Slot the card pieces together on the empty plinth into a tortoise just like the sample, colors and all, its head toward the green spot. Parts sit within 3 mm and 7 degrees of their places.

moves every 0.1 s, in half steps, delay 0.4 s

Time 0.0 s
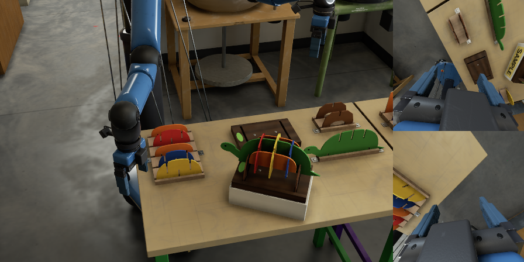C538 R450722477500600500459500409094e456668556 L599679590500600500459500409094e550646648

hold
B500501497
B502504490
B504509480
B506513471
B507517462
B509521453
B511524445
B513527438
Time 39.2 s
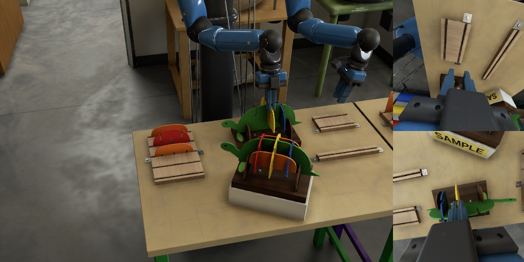C538 R559719557505597475402500481003e499675627 L622722576475597495519500402022e595677646

hold
hold
hold
hold
hold
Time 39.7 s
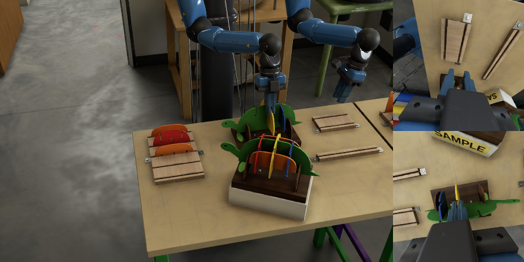C538 R558721557505597474402500481003e498676627 L621722576475597495519500402022e595677646

R500492500
R500482502
R498464502500502500500
R494446499500504500500
R476444498500512500500
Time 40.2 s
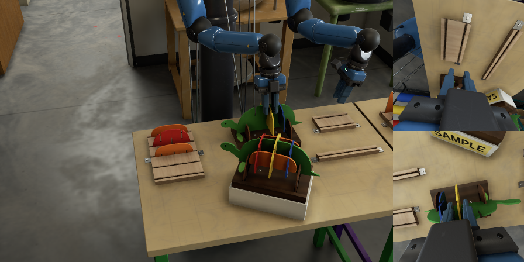C538 R558721557505597475402500481022e498676627 L622722576475597495519500402022e595677646

R450456497502524500500
R421480496502536500500
R395506495500550502500
R379526494500558502500
R375534495500560500500
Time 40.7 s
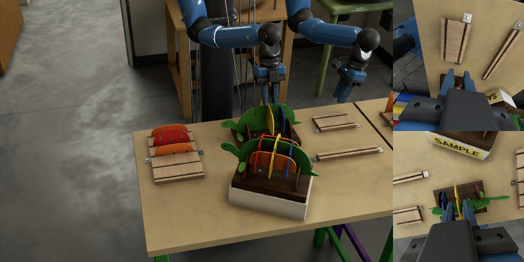C538 R556711557504596474401500486022e499675626 L622722576475597495519500402022e595677646

R373538495500562500500
R373538495500562502500
R375536495500560502500
R375536495500562502500
R374538497500562502500
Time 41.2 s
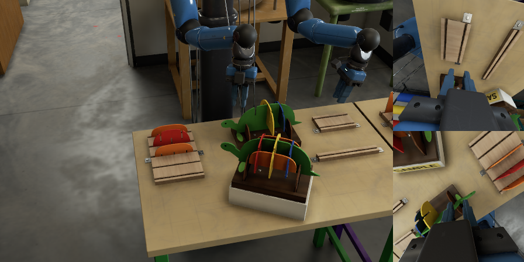C538 R527713555492597476405500532022e488679632 L621722576475597495519500402022e595677646

R374538497500560500500
R383534497500558500500
R397530497500552502500
R419524497500540502500
R448514496500526502500
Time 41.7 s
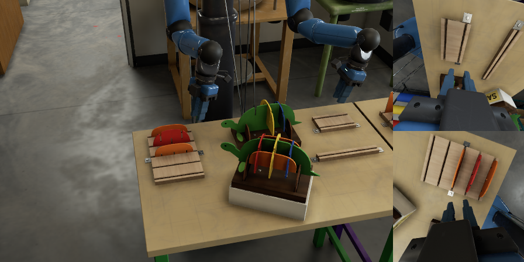C538 R492723553480597485440500580022e479681637 L622722576475597495519500402022e595677646

R474506497498512502500
R490502500
R498500500500500500500
hold
hold
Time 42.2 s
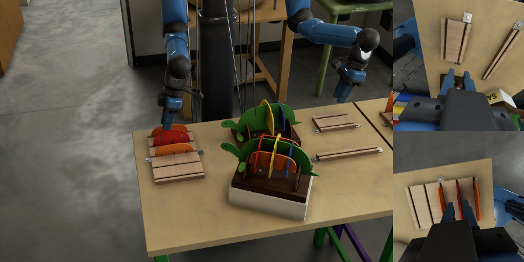C538 R467731553476597495479500598022e476681635 L621722576475597495519500402022e595677646

R502512500
R502526500
R500534500500502500500
R500534500500502500488
R500524500
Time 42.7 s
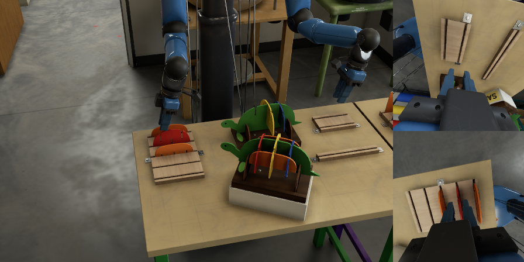C538 R466731552475597495481500598022e476681635 L622722576475597495519500402022e595677646

R500514500500500500478
hold
hold
hold
hold
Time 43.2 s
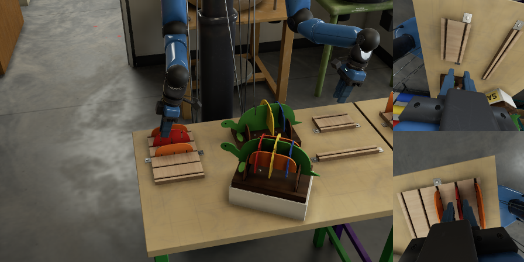C538 R466739552475597496482500598022e476681635 L622722576475597495519500402022e595677646

R500488500
R502474500500498500500
R506450501500496500500
R514426501500492500500
R536408501500480500500
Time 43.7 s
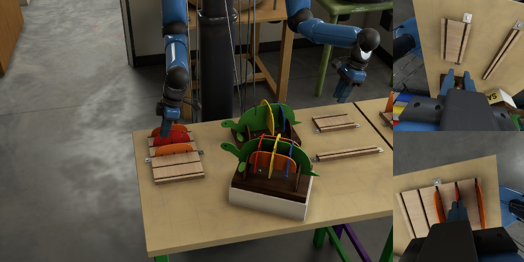C538 R466740552475597495482500598003e476680635 L622722576475597495519500402022e595677646

R563402500502464500500
R594414499502448500500
R616434499500436500500
R628454501500430500500
R632470500500428500500
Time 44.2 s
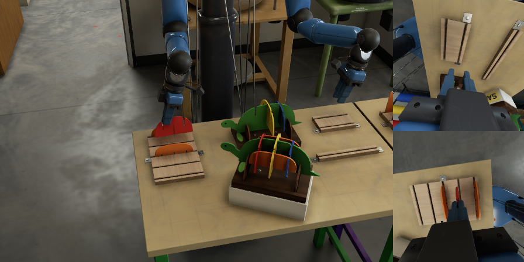C538 R470724552476597493473501596003e476681635 L621722576475597495519500402022e595677646

R634478501500426500500
R634482502500426498500
R634482502502426498500
R634480502500428498500
R621482504500434498500
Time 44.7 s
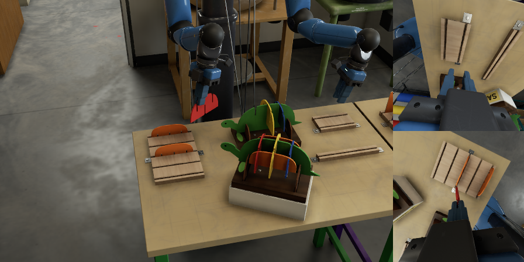C538 R501707553483596480424500565003e482680633 L622722576475597495519500402022e595677646

R603486505500444498500
R575490502500460498500
R544494502500476498500
R518496501500488500500
R504498499500496500500
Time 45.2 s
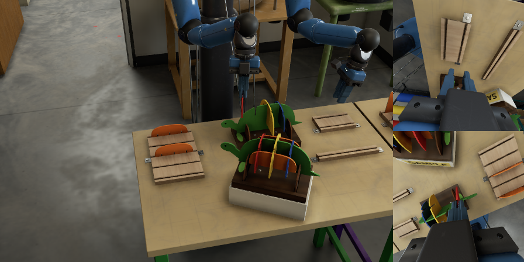C538 R537702554499597474400500503003e492677627 L622722576475597495519500402022e595677646

R500500500
hold
hold
R500506502
R497514504
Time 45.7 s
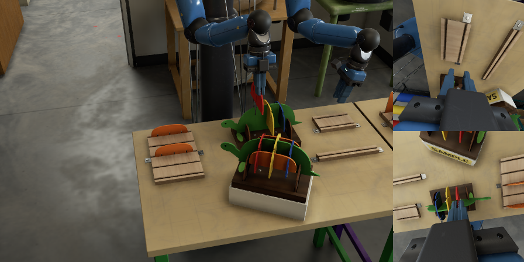C538 R548700554505597475402500481003e497675624 L622722576475597495519500402022e595677646

R498520502
R498524500
R500532502
R500538502
R500540500
